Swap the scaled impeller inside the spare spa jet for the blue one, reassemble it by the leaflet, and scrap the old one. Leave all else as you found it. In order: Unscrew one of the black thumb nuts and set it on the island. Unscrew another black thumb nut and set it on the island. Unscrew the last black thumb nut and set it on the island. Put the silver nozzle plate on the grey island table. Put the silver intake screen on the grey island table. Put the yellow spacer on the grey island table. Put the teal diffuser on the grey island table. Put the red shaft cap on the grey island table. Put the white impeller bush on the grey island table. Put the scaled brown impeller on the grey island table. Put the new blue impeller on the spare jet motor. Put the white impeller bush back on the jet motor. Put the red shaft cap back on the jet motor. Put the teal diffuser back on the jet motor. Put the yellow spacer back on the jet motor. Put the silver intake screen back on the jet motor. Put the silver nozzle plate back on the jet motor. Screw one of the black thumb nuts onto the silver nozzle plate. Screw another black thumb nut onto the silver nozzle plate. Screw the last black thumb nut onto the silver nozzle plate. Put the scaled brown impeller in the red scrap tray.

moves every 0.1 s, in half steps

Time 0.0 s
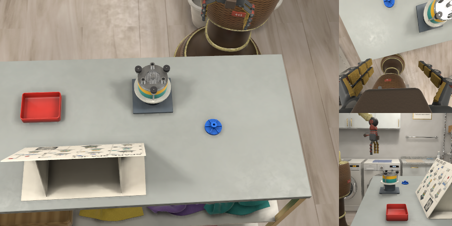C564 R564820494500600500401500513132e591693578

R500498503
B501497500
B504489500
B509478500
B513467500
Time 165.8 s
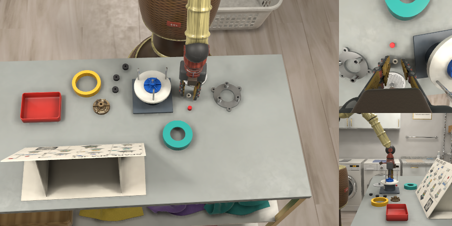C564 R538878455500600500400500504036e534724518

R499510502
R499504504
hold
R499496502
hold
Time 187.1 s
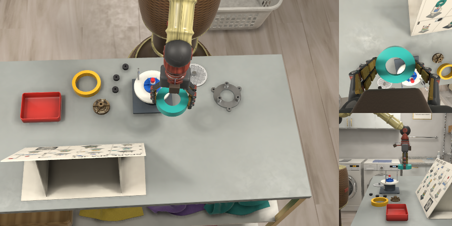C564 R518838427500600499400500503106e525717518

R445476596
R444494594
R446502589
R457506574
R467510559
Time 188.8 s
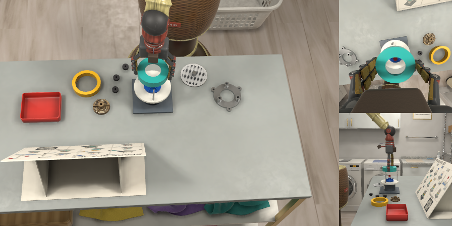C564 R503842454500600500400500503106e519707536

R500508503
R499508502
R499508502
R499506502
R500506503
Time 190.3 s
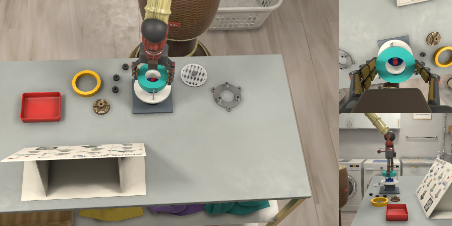C564 R503851454500600500400500503106e518711531

R499508502
R499508502498500499500
R499506502
R499506504
R500508503
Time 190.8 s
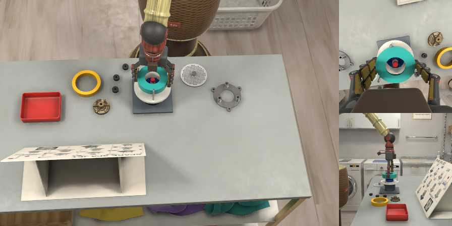C564 R503854454500600500400500503106e518712530

R499508502
R499508502
R499508502
R500508503
R500506503
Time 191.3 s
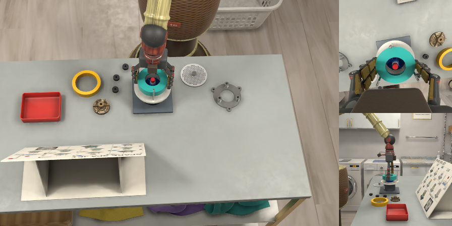C564 R503857454500600500400500503106e517714528

R499508504
R497508503
R499508502
R500506500
R499506502
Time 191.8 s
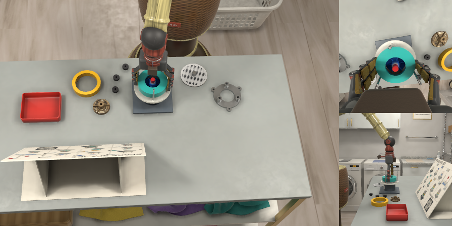C564 R503860454500600500400500503106e517715527

R499506502
R500504503
R500500503
R500496503
hold
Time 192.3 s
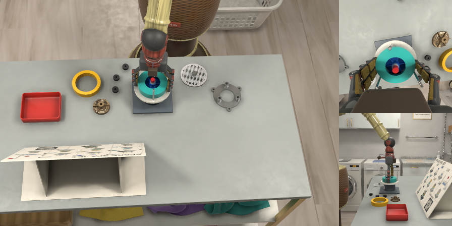C564 R503862454500600500400500503106e517716526

hold
hold
hold
hold
R497498503500500500515
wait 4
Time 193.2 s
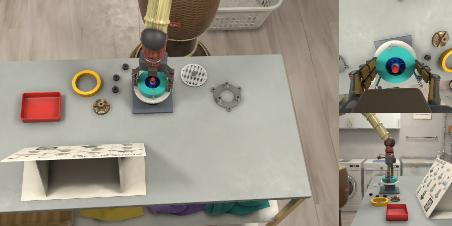C564 R503862454500600500400500503108e517716526

R499494502
R499482502
R500464503
R500442503
R500424503
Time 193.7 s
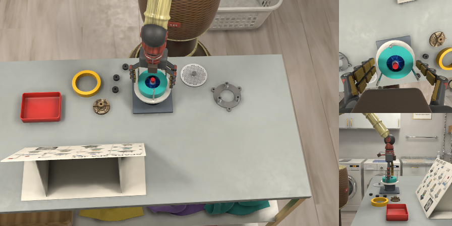C564 R503855454500600499400500503121e518712530

R497418503
R492422503
R468438506
R440458511
R413476514
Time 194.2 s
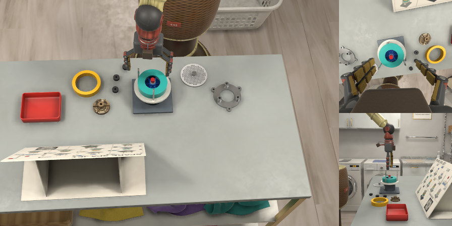C564 R496837455500600499400500503121e517706538

R398492520
R394506521
R397518521
R401530519
R405538518
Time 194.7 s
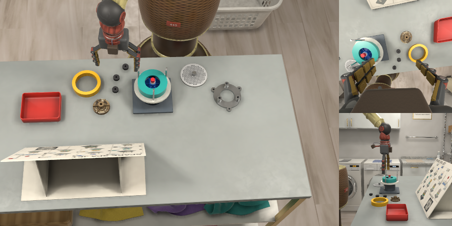C564 R469840460501600500400501503121e505709537

R408546518
R412556519
R419564517
R429572515
R445578511
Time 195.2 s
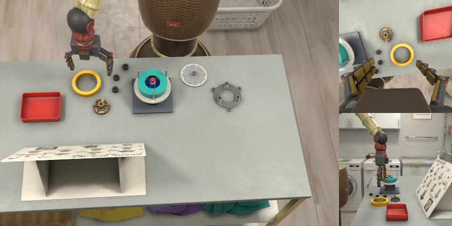C564 R445857464501600500400501503121e490719531

R462580507
R480570504
R495558503
R502542504
R503526503
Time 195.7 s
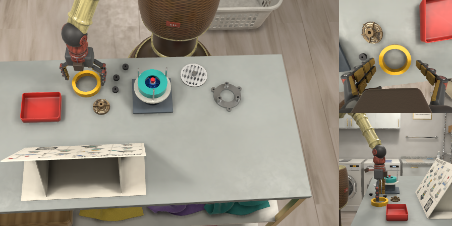C564 R440875465501600500400501503121e482730525

R502508501
R502502501
R502498501
hold
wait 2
R504496501
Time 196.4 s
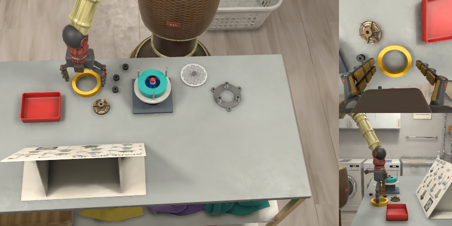C564 R439877465500600500400500503121e482731524

R507496501
hold
hold
hold
R502510501
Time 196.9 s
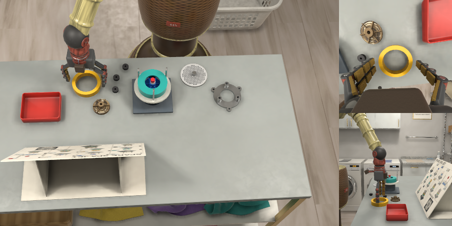C564 R440876464500600500400500503121e482731524

R503522503
R503524503
R503514500
hold
R503498503
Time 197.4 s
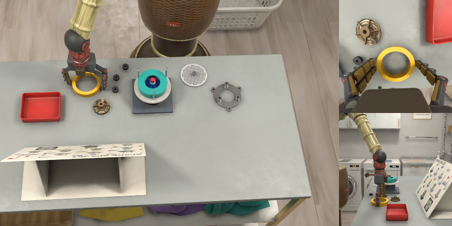C564 R440882464500600500400500503121e481734522

hold
hold
R502498501500500500478
hold
hold
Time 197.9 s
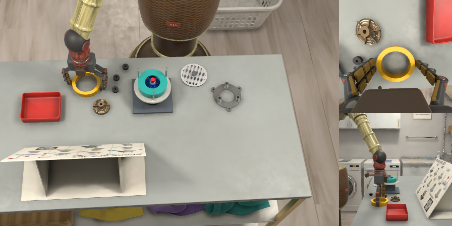C564 R440882464500600500400500503121e481734522

hold
hold
hold
hold
hold
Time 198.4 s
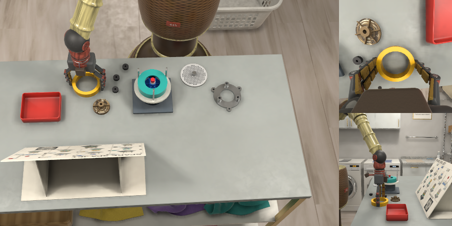C564 R440882464500600500400500503107e481734522

hold
R503496503500500500490
R503494503
R502482501
R502464501
R510440501
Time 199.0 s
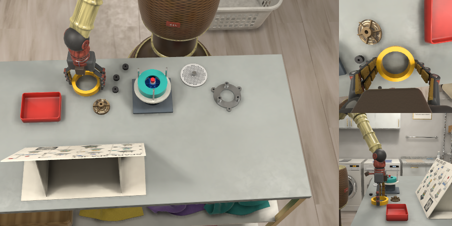C564 R440879464500600500400500503106e482732523

R520422499
R534408495
R545404494
R552402492
R558406492
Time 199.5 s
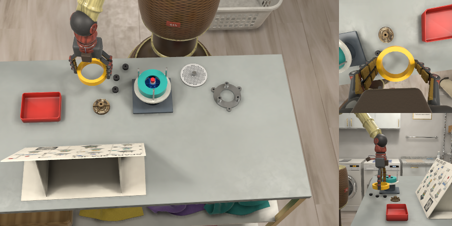C564 R449856463499600499400499503106e493717531

R569414488
R580426488
R591446487
R600462483
R605480483
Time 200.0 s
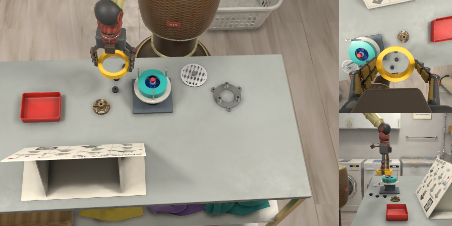C564 R471839459499600500400499504106e507708538

R605492483
R601498485
R593500485
R579504489
R560508492
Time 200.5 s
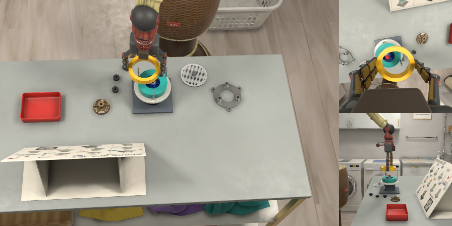C564 R497839455499600500400499503106e517706537

R539508495
R523508498
R510504501
hold
hold
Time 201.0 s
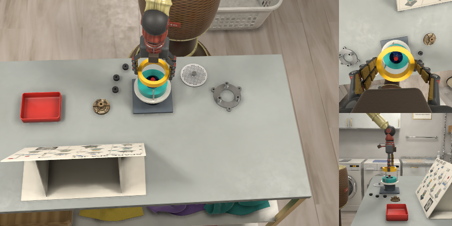C564 R503841454500600500400500503106e519707536

hold
hold
hold
R496498502
hold
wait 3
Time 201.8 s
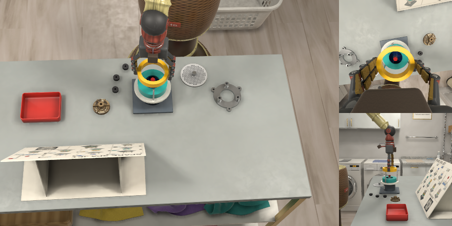C564 R503841454500600500400500503106e519707536

R499498504
R499500504
R499504502
R499506502
R499508502
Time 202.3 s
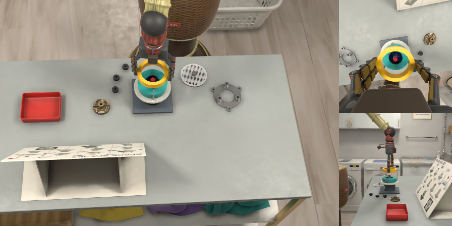C564 R503843454500600500400500503106e519707535

R500508503
R500508503
R499506504
R497506503
R499508502
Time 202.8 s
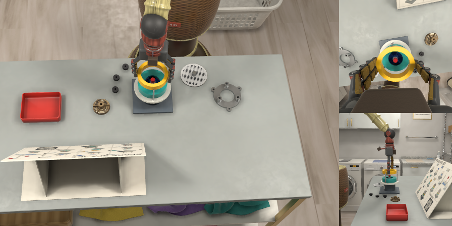C564 R503846454500600500400500503106e518709534

R499508502
R499508502
R500508503
R500508503
R499508504
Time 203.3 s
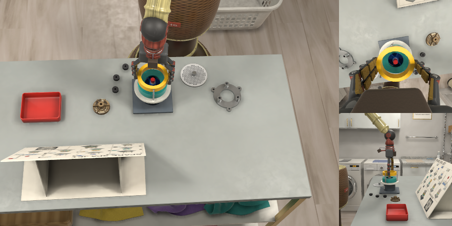C564 R503849454500600500400500503106e518710532

R497508503
R499508502
R499508502
R500508503
R500506503
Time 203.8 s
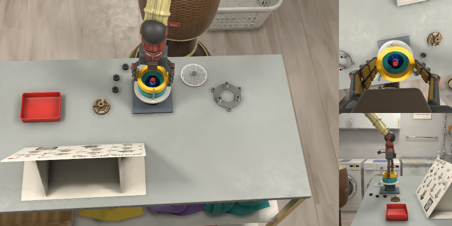C564 R503852454500600500400500503106e518711531

R499506502
R499508502
R499508502
R500504503
hold
R500496503
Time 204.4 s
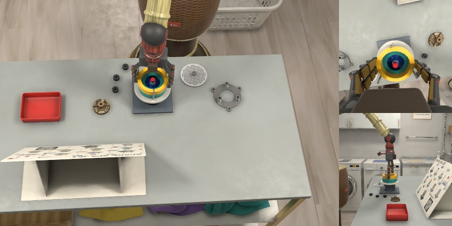C564 R503855454500600500400500503106e518713529

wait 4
R497496503
R497496503500500500515
hold
R499498502500502500500
hold
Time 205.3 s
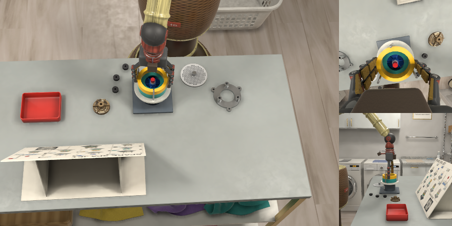C564 R503855454500600500400500504106e517713529

R500496503
hold
R500494503
R499480502
R499462502500498500500
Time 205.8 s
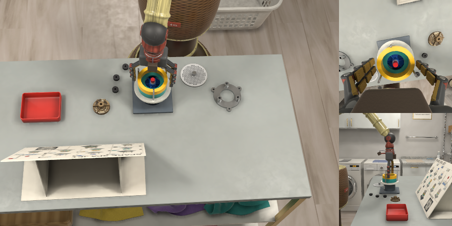C564 R503853454500600500400500504121e518712530

R499440504
R503428505
R521434516
R543452530
R568470544
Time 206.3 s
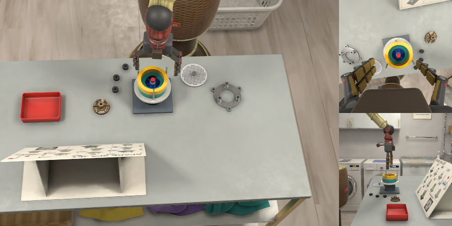C564 R508838457500600500400500503121e521704540

R586484554
R592500559
R591516561
R583540557
R573560548
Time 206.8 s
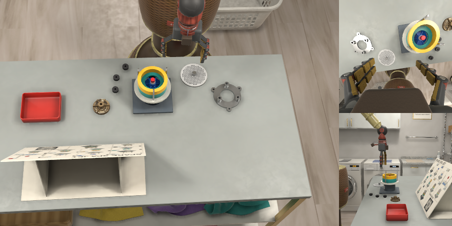C564 R532841472499600500400499504121e530701550

R559580539
R545592531
R530596523
R517592514
R508580507
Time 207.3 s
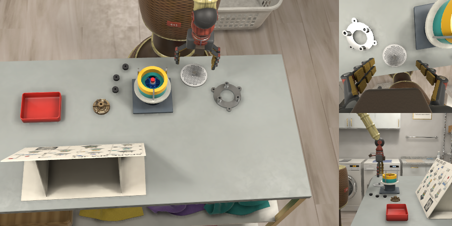C564 R543865479499600501400499503121e536709539

R502564504
R499544504
R497526503
R497512503
hold
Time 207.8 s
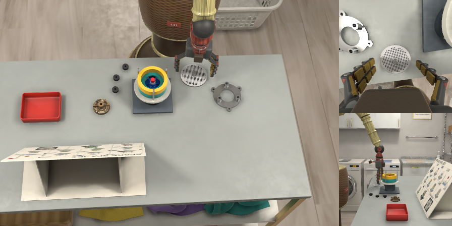C564 R543876479500600501400500503121e537716531

hold
R499498502500500500460
R499502502500500500460
R500508500500500500460
R499506502
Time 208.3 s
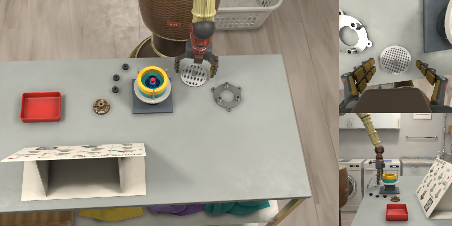C564 R544878479500600501400500503121e537717530

hold
R499496502498500499460
R499496502498500499460
R497496503500500500460
R497496503500500500460
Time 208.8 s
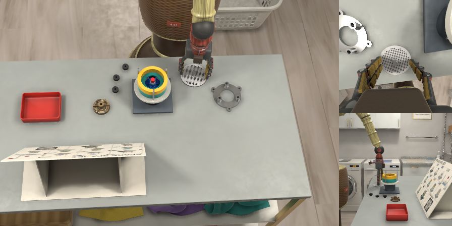C564 R543878479500600500400500503082e537717530

R499498502500500500460
R499498502500500500460
R499496502500500500462
hold
hold
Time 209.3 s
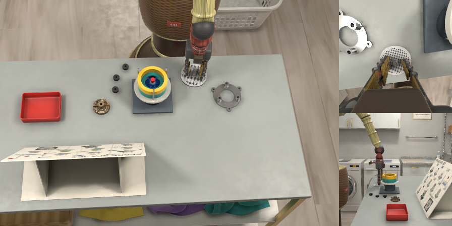C564 R543878479500600500400500504036e537717530

hold
hold
R499498502500500500479
hold
hold
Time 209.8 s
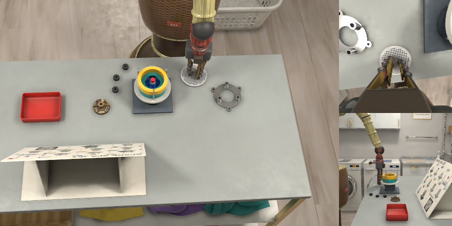C564 R543878479500600501400500503016e537717530

hold
hold
hold
hold
hold
R500488503
